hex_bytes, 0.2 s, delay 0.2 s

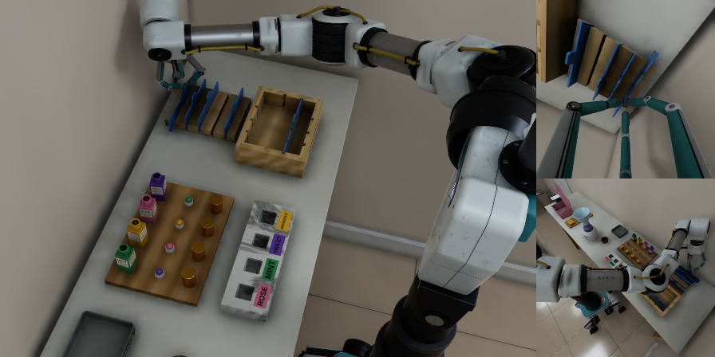R -161 1109 1164, 9 95 31, -96 0 28, 19, tips 0 -16 199, 14 8 199, -14 8 199. Base. Camera 1202, 4 79 61, 100 -5 0

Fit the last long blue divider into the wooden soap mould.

821805856800800800F5580081E8007E27F080081E7F0800800800800
